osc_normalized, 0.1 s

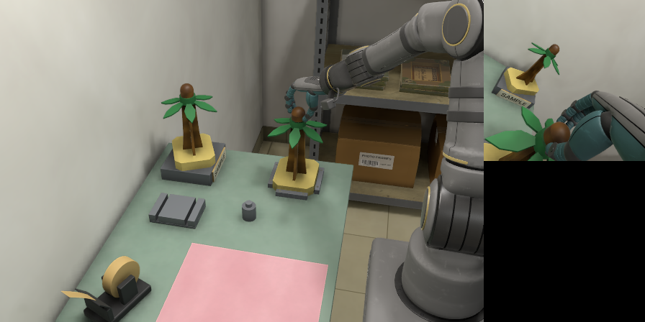R 361 -392 952, 21 -12 -97, 84 -49 24, 27, tips 12 19 104, 18 58 105, 3 58 105. Base. Camera 205 640 1586, 22 -78 -59, -97 -25 -3

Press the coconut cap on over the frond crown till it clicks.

[0.000, 0.000, 0.000, 0.000, 0.000, 0.000, 0.71, 0.000, 0.000, 0.000, 0.000, 0.000, 0.000, 0.000, 0.000, 0.000, 0.000, 0.000, 0.000]
